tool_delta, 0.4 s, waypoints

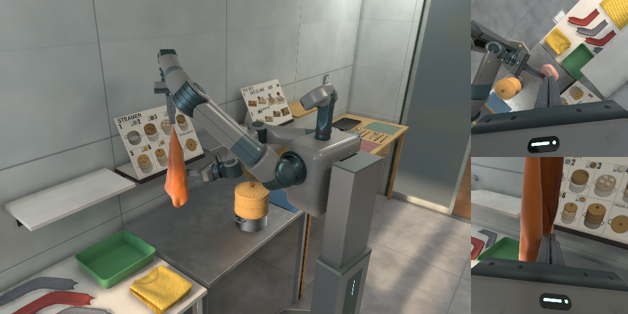R -224 742 1502, -87 28 41, 43 0 90, 2. L -261 490 1481, 5 98 -21, -97 -1 -26, 2. Base. Camera 1126, 1 40 92, 100 -1 0

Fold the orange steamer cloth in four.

R500496500502501499498 L505503501500500500498 B466565473
